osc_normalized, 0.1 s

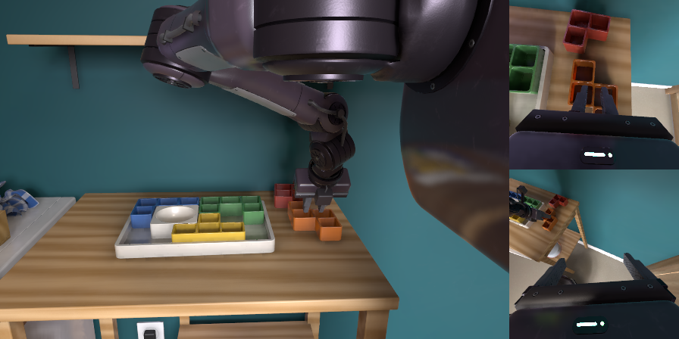R 367 -357 326, 62 28 -73, 44 -90 3, 110. L 593 71 51, 58 -3 -81, -6 -100 0, 24. Camera -212 307 405, 95 -11 -31, -12 -99 1

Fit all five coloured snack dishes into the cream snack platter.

[0.000, 0.000, 0.000, 0.000, 0.000, 0.000, -1.00, 0.001, 0.000, -0.034, 0.000, 0.000, 0.000, 0.99]
